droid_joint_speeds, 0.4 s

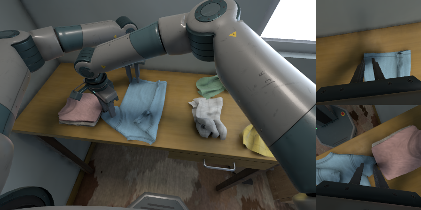R joints 97 -20 -111 79 -81 66 -50, 479 263 868, 3 4 -100, 56 83 5, 36. L joints 83 32 -91 83 -96 85 -128, 685 199 865, 0 0 -100, 0 -100 0, 27. Torso joints 697. Base. Head 7 53. Camera 130 12 1414, 60 7 -80, 12 -99 0

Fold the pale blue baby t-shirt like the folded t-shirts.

[-0.07, -0.05, -0.03, -0.13, 0.05, 0.07, -0.09, 0.72, -0.03, -0.01, -0.01, -0.02, -0.02, -0.03, -0.01, 0.79, 0.000, 0.000, 0.000, 0.000, 0.00, 0.00]
